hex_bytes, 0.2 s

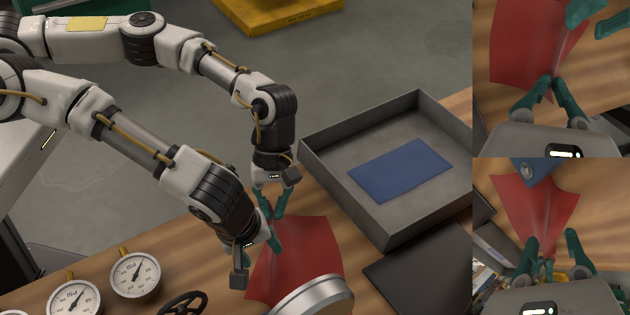R 38 689 426, 35 93 11, -90 37 -22, 41. L 65 705 518, 2 87 -50, -100 0 -4, 2. Camera 757, 0 73 68, 100 0 0

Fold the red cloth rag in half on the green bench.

82B7B58297EA79E9686F9800800800800800800FFF
